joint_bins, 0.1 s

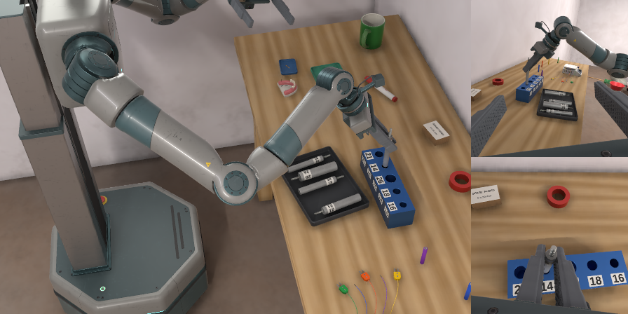R joints 55 37 -37 92 -145 89 39, 800 -367 142, 59 -12 -80, -20 -98 0, 13. L joints 28 35 -16 119 -81 56 -19, 572 82 260, 26 -96 -10, -92 -28 27, 128. Torso joints 681. Camera 280 -1505 1366, 7 69 -72, 99 -15 -5

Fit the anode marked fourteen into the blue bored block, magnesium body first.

125 128 127 127 127 125 129 1 128 128 128 128 128 128 128 255 128
